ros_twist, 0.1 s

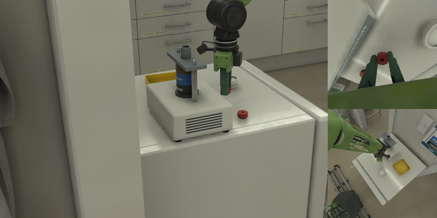R 834 -117 35, 0 0 -100, -78 -62 0, 27. Base. Camera 1713 962 627, -47 -78 -42, -84 54 -4

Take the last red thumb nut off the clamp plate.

twist: {linear: {x: -0.002, y: -0.003, z: -0.066}, angular: {x: 0.00, y: 0.00, z: 0.00}}
gripper: {position: 0.017}
cmd_vel: {linear: {x: 0.000, y: 0.000}, angular: {z: 0.00}}
